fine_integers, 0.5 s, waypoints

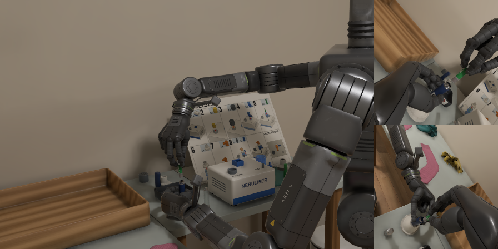R 484 -67 166, -2 0 -100, 7 100 0, 1, tips 15 38 124, 23 51 125, 6 57 125, -10 43 56, -22 42 51. L 482 -60 76, 16 -98 -10, -99 -16 0, 13, tips 15 -32 124, 24 -60 126, 6 -60 125, -10 -43 56, -22 -42 51. Base. Camera -38 1088 600, 38 -89 -25, -92 -38 -5
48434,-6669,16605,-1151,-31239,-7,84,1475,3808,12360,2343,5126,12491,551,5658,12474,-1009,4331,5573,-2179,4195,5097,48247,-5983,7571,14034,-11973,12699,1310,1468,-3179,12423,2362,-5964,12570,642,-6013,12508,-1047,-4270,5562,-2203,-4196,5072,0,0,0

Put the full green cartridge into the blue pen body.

48089,-6756,16219,-1188,-31671,-1052,0,1388,4646,12066,2300,4931,12401,545,4989,12141,-1023,4362,5556,-2121,4137,5147,48211,-5947,7268,14075,-12008,12660,33,1442,-5380,11622,2139,-4757,12171,534,-5021,12089,-1073,-4262,5555,-2127,-4112,5136,-1,1,1
